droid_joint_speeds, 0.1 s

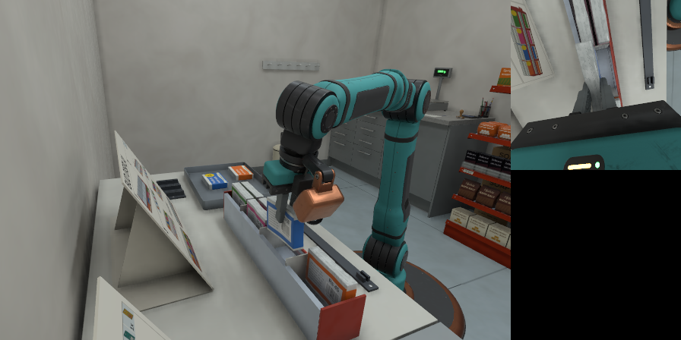R joints -5 6 87 -11 93 -64, 696 10 164, -9 -20 -98, -93 37 1, 17. Base. Camera 1144 365 455, -67 -67 -33, -72 70 3

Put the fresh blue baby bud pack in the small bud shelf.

[0.04, -0.02, 0.04, 0.02, -0.03, -0.03, 0.85, 0.000, 0.000, 0.00]
